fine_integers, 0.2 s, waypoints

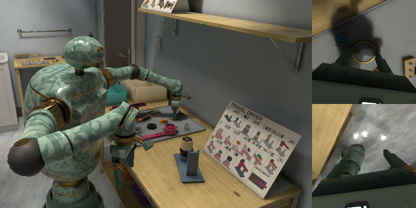R 397 -300 218, 0 0 -100, 0 -100 0, 110. L 411 637 16, 0 0 -100, 12 -99 0, 70. Base. Camera 664 -1049 792, -20 90 -38, 97 23 3
39683,-30025,21754,31386,25,-15,11000,41062,63666,1646,-31337,-1946,-50,7019,0,0,0

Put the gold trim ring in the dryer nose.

39686,-30034,21753,31409,10,-5,11000,41095,63600,1609,-31325,-1946,-63,6519,0,0,-11
